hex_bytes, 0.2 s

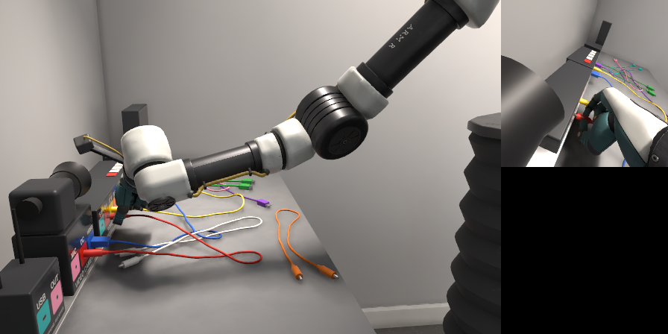R -263 317 753, -36 93 5, -10 -9 99, 0, tips 18 36 106, 19 56 108, 7 45 63, -10 43 56, -22 42 51. Base. Camera 1132, 0 26 96, 100 0 0

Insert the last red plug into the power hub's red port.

802803803800800800FFF80E84E7AB8137C079F800800800800800800800800800800800800
